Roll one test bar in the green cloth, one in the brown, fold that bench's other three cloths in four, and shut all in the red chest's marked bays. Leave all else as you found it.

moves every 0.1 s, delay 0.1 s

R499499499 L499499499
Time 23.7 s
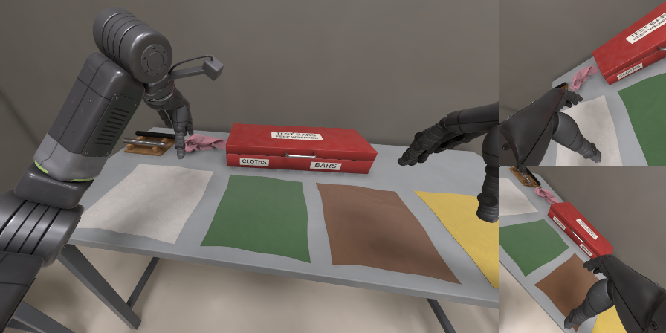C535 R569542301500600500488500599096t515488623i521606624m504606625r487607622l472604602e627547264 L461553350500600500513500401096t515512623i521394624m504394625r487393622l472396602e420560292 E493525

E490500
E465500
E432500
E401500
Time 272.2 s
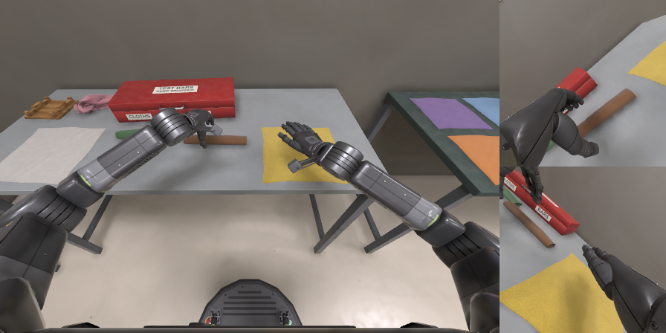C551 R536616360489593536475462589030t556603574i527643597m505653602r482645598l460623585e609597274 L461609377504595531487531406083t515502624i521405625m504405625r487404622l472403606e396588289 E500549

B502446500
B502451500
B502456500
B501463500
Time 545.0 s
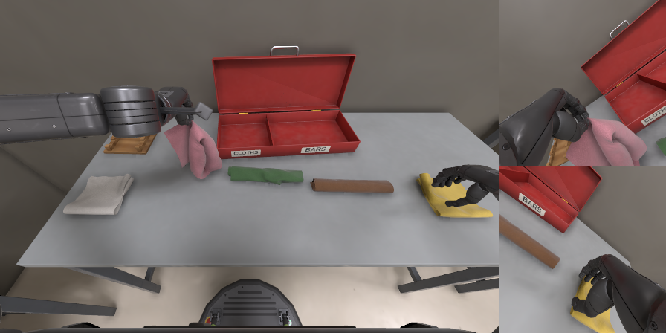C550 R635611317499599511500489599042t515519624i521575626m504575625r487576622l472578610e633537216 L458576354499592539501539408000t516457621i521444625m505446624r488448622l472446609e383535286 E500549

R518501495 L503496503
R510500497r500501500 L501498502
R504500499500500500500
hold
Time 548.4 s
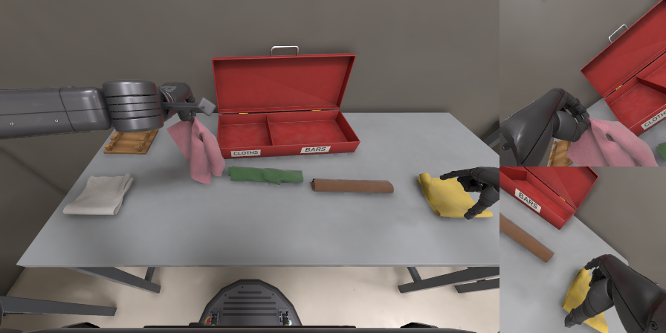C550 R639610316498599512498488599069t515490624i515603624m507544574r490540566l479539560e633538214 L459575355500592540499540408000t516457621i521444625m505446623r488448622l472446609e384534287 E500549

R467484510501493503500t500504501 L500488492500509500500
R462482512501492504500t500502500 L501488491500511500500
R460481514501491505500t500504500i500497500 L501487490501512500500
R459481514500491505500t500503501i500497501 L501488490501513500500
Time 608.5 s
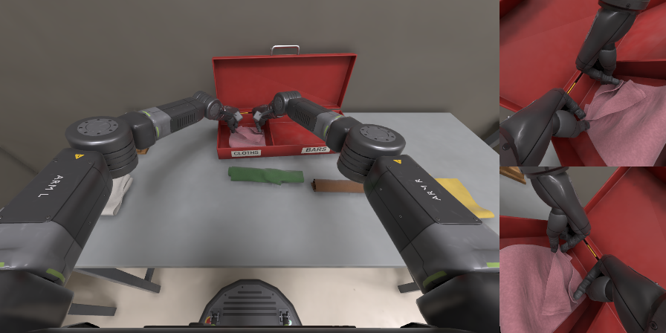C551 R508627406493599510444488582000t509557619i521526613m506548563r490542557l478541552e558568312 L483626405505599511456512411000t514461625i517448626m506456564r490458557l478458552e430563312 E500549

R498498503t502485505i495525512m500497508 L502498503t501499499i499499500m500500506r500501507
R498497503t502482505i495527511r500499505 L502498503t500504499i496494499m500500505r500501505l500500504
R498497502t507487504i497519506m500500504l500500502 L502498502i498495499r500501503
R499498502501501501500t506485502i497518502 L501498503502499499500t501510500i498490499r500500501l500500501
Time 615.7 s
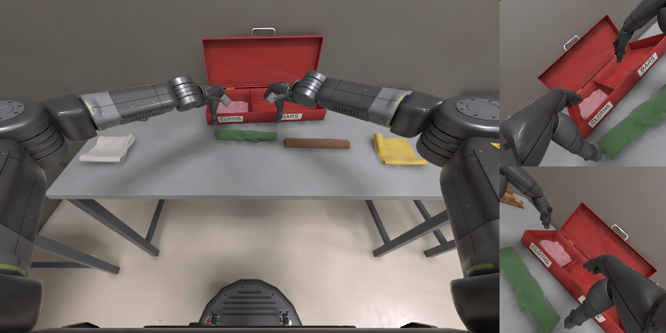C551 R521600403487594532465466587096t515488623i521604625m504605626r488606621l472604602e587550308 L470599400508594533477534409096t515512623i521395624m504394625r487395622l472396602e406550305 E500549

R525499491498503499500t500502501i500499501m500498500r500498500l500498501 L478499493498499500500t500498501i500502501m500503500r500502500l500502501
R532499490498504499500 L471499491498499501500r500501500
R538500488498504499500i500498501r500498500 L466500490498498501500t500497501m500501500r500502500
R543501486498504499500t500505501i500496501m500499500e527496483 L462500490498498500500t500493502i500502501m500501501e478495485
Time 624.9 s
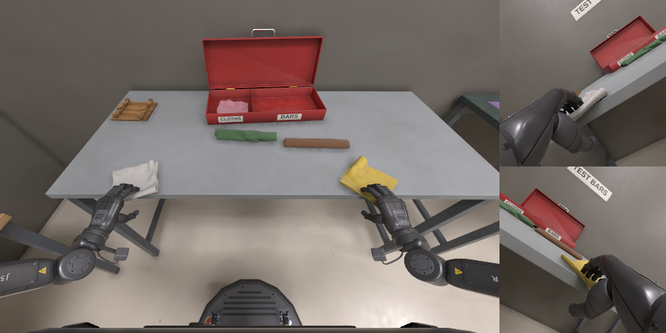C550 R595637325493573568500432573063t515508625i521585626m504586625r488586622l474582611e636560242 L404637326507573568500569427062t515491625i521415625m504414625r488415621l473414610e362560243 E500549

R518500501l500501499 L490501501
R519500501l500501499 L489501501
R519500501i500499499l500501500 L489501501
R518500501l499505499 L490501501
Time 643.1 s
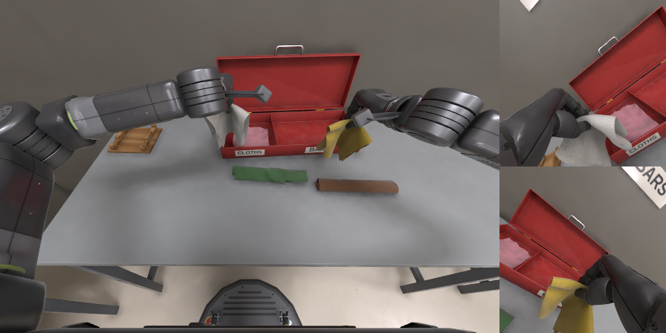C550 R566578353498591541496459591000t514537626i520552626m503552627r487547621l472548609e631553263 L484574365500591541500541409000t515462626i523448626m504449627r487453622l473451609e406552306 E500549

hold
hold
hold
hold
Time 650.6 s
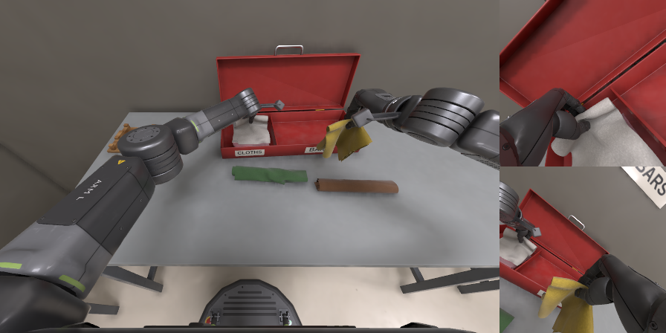C551 R566578353498591541496459591000t514537626i520552626m503552627r487547621l472548609e631553263 L500617411499596528502528404003t515462625i521444626m504445626r487446622l472444609e449568312 E500549

L499498504514500500500t500503500i500498500m500498500r500497500l500497500
L499494503510500500500t500507500i501493501m500493500r500492500l500492500
L499491502507500500500t500504500i501496501m500496500r500495500l500495500e498497501
L499487501504500500500t500508500i500492500m500492500r500491500l500491500
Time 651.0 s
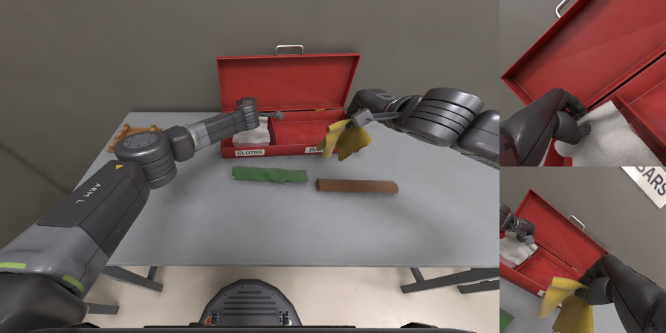C551 R566578353498591541496459591000t514537626i520552626m503552627r487547621l472548609e631553263 L500616413499589546501546411014t515467624i521439625m504439625r487439622l472437609e446571312 E500549

L498482500502500499500t500511500i500489500m500489500r500489500l501489500
L497474498501500499500
L496468496
L497467495
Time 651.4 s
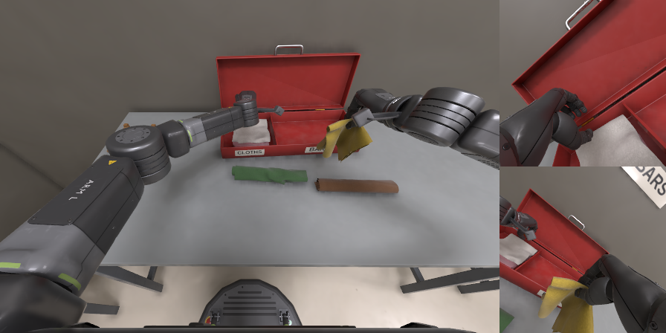C551 R566578353498591541496459591000t514537626i520552626m503552627r487547621l472548609e631553263 L499608414500587550502550413037t514478624i521427625m504427625r487427622l473425609e443568313 E500549

L497472494
L497483496
hold
hold
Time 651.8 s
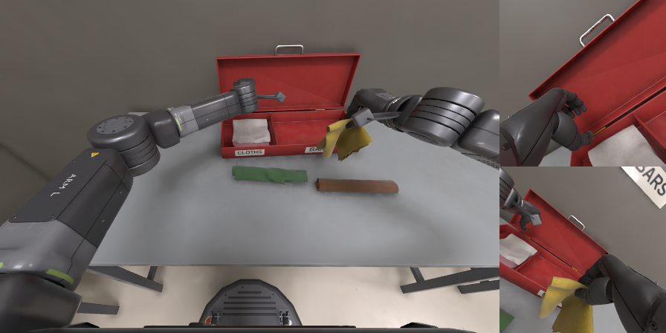C551 R566578353498591541496459591000t514537626i520552626m503552627r487547621l472548609e631553263 L498597412500587550502550413040t514480624i521426625m504425625r487425622l473423609e439563314 E500549

hold
hold
hold
L499498499
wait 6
R496499500 L495497495
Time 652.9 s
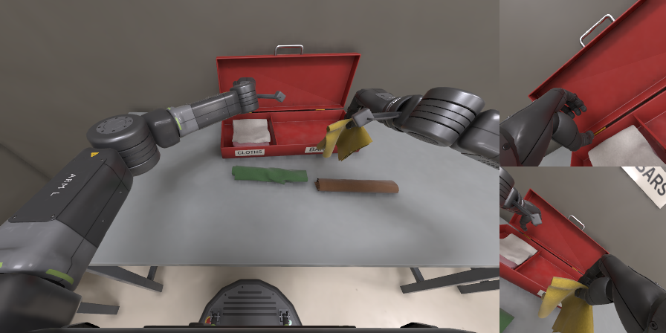C551 R566578353498591541496459591000t514537626i520552626m503552627r487547621l472548609e631553263 L498597412500587550502550413040t514480624i521426625m504425625r487425622l473423609e440563314 E500549

R493499502500499500500 L490495490e486495500
R488499505 L483493485
R484498507500498500500 L477491479
R479499509500497500500 L471489473500501500500
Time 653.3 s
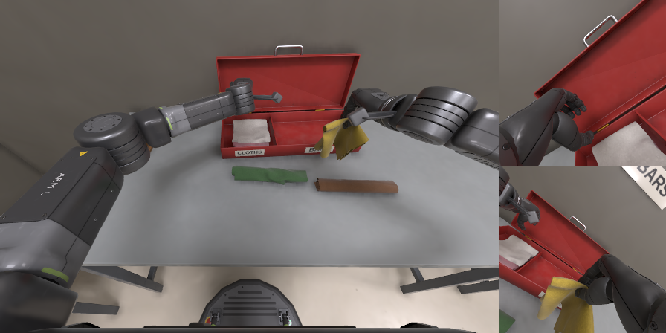C550 R563578354498591541495459591000t514537626i520552626m503552627r487547621l472548609e629554266 L495596409499586550502550414040t514480624i521426625m504425625r487425622l473423609e433562313 E500549

R476498511500497500500 L467487469
R474498511501497500500 L464487466e455492487
R473498511501497500500 L463488465e456491484
R472499510500497500500 L463488465e456493480
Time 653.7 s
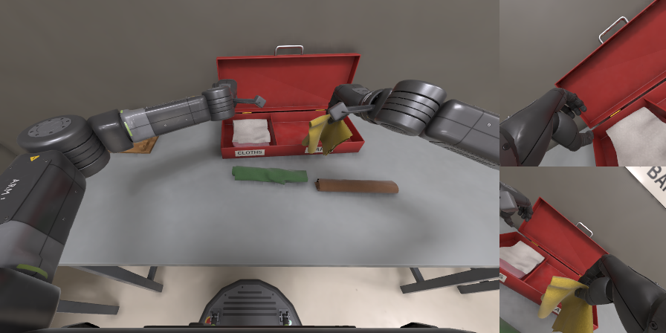C551 R554578359495591540491459591000t514537626i520552626m503552627r487547621l472548609e625555275 L482591396500586551501551414040t514480624i521426625m504425625r487425622l473423609e414560308 E500549

R471499509500497500500 L463489466499501500500e458494477
R472498507501497500500 L465492469e462495476
R473498504501496500500 L468495473e466497476
R472499502500496500500 L470498475500501500500e470498476
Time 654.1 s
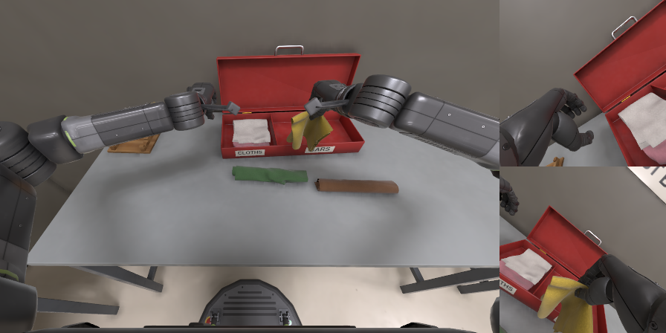C550 R542578364494591540487459590000t514537626i520552626m503552627r487547621l472548609e618555285 L466587382500586551500551414040t514480624i521426625m504425625r487425622l473423609e396557299 E500549

R471500501500496500500 L471499476500502500500
R468500501500496500500 L470499477499502500500
R466501500500496500500e477499520 L469499477499502500500
R464502500500496500500e478498519 L469499477500503500500
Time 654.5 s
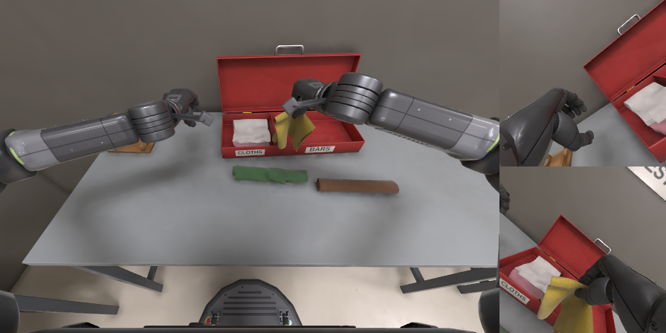C551 R529578365491591540481459589000t514537626i520552626m503552627r487547621l472548609e611556293 L453586372501586550498550414040t514480624i521426625m504425625r487425622l473423609e383556287 E500549

R465503500500495500500 L469499477500503500500
R465504499499495499500 L471500479499503500500
R468504500499496500500 L474499481500503500500
R471505500499496500500 L478499484500503500500
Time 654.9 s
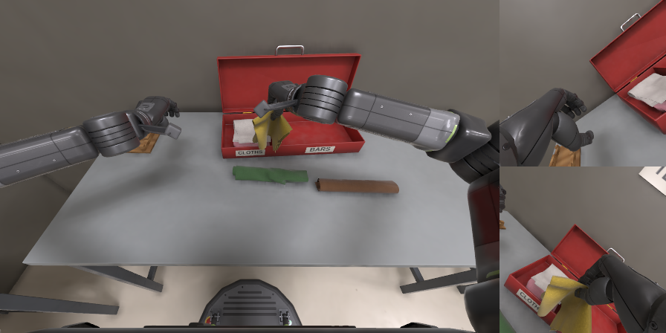C550 R514580365489592538475461588000t514537626i520552626m503552627r487547621l472548609e601556301 L440587362504587550495550414040t514480624i521426625m504425625r487425622l473423609e372556272 E500549

R475506500499496500500 L482498486500503500500
R481506500499497500500 L488498490
R487507501500498500500 L492499493500501500500
R493509503500498500500e493501503
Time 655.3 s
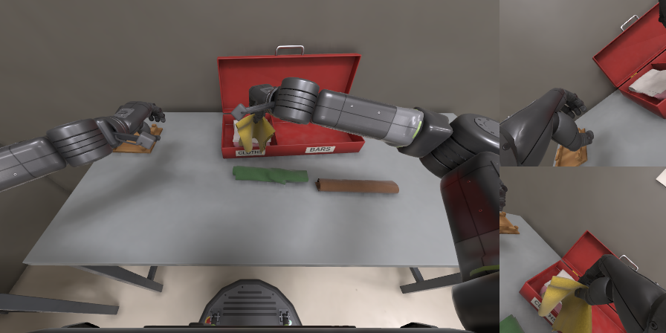C550 R502583366488593536470462588000t514537626i520552626m503552627r487547621l472548609e592557306 L432587357506586550492550414040t514480624i521426625m504425625r487425622l473423609e367555260 E500549

R496512506499498500500
R497515509499499500500
R498518511499499500500
R499519513499499499500
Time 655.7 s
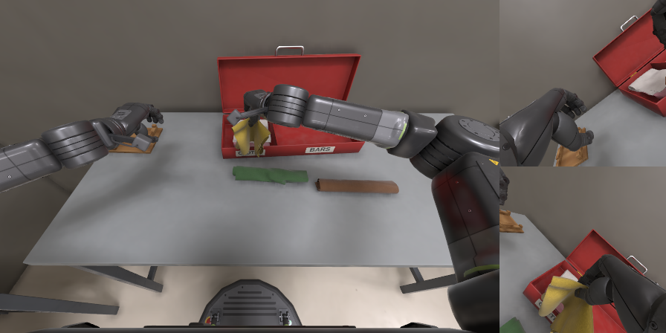C550 R499589369487593534467464587000t514537626i520552626m503552627r487547621l472548609e589560307 L431587356506586550491550414040t514480624i521426625m504425625r487425622l473423609e366555259 E500549

R499519514498500499500
R499518515498501500500
R500517516498501500500
R500516517498501499500
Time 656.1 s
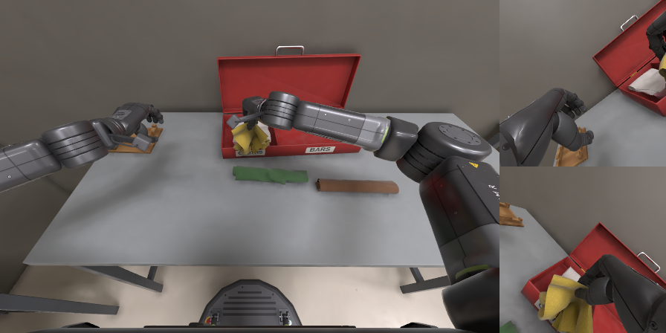C550 R498599376488594531467467588000t515537626i520552626m503552627r487547621l472548609e585564308 L431587356506586550491550414040t514480624i521426625m504425625r487425622l473423609e366555259 E500549

R500515518497502499500 L501498499
R500515518497503499500e485501505
R500513518498504499500
R499511517498504499500
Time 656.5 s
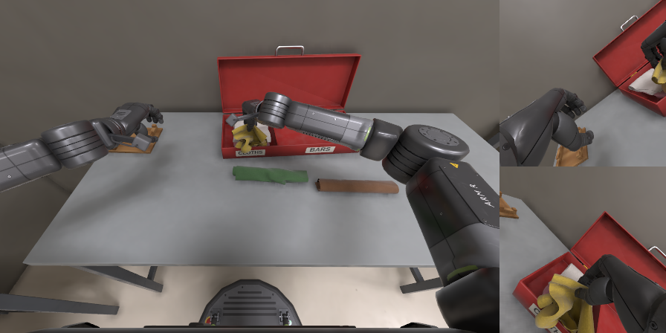C550 R498605383491596527469471591000t514537626i520552626m503552627r487547621l472548609e580565310 L431587356506586550491550414040t514480624i521426625m504425625r487425622l473423609e366555259 E500549

R500510517498505499500
R500509517498505500500
R500508516498505500500
R500506512498505500500
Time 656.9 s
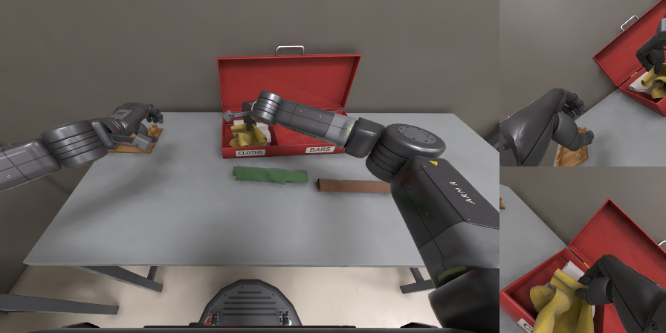C550 R497610391494597524475475594000t514537626i520552626m503552627r487547621l472548609e573567311 L431587356506586550491550414040t514480624i521426625m504425625r487425622l473423609e366555259 E500549

R500503508499504500500
R501501504
hold
hold
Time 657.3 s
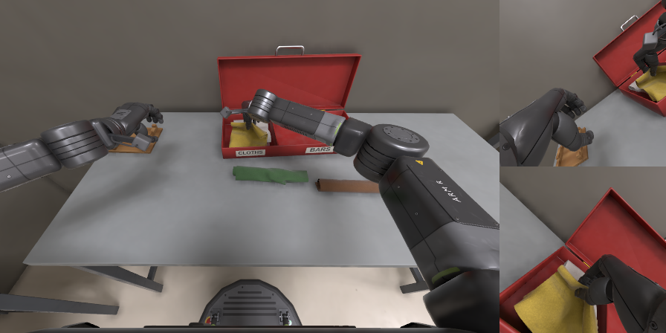C550 R497613395495597522480477595000t514537626i520552626m503552627r487547621l472548609e568567312 L431587356506586550491550414040t514480624i521426625m504425625r487425622l473423609e366555259 E500549

hold
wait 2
R502499499 L502499499
L503499499
R502498499
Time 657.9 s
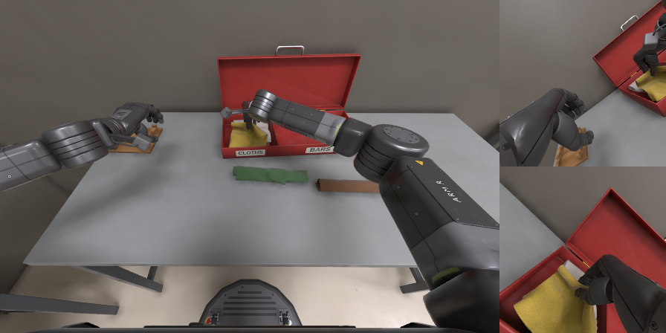C550 R497613395495597522480477595000t514537626i520552626m503552627r487547621l472548609e568567312 L431587356506586550491550414040t514480624i521426625m504425625r487425622l473423609e366555259 E500549

hold
hold
R501499499
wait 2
R501499502499499499500
R501499505498497499500
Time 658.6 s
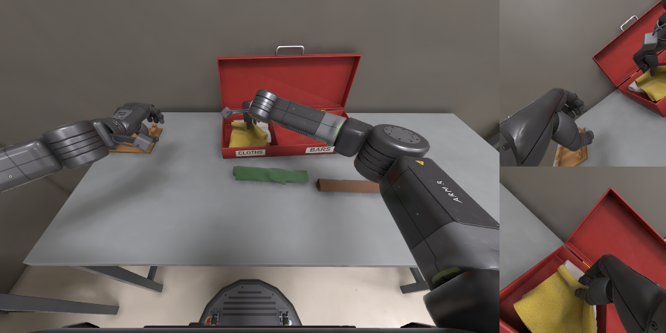C550 R498613395495597522480477595000t514537626i520552626m503552627r487547621l472548609e568567312 L432587356506586550491550414040t514480624i521426625m504425625r487425622l473423609e366555259 E500549

R502499508497494499500
R503500512496492499500
R502500514496491499500
R502500514496490499500
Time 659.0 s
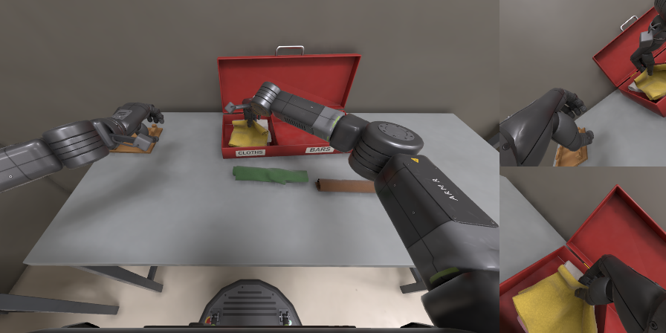C550 R498613400495599516470483594000t514537626i520552626m503552627r487547621l472548609e565566313 L432587356506586550491550414040t514480624i521426625m504425625r487425622l473423609e366555259 E500549

R502499511497492499500
R502499507498495500500
R501499503499497500500
hold
